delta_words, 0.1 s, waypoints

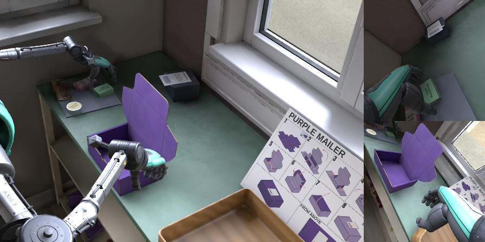R -62 950 926, 0 100 -1, 45 1 89, 40, tips 15 19 124, 21 74 125, 4 74 125, -13 75 122, -28 77 109. L -264 1079 1581, 2 100 0, -77 1 -64, 90, tips 15 4 124, 21 -100 126, 4 -102 125, -13 -102 122, -28 -98 106. Base. Camera 1141, 3 62 78, 100 -5 0

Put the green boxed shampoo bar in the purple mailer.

R right 0 tipaway 0 open 1t500500500i500501500m500500500l500500500 L left 1 down 14 tipaway 0 close 3t500500500i500503500m500503500r500502500l500500500 B500500500
